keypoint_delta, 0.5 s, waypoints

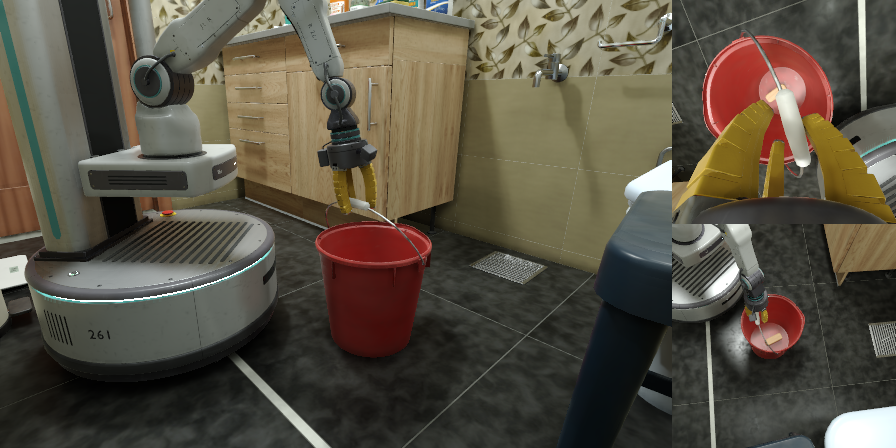R 46 243 829, 17 99 -4, -72 10 -69, 41. Camera 601, 0 32 95, 100 1 0

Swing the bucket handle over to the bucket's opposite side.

R573500564497498504504500510
